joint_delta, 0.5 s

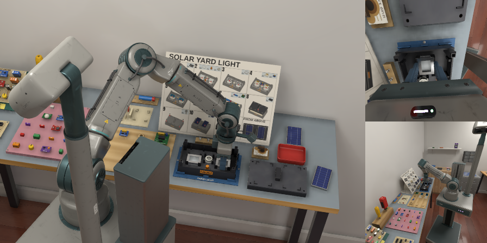R joints 82 61 -54 101 62 54 -3, -194 -458 24, 0 0 -100, -32 95 0, 39. Torso joints 550. Base. Camera -643 791 1453, 32 -65 -69, -88 -47 3

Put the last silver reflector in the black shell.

R501501501499500500501515 B500500500
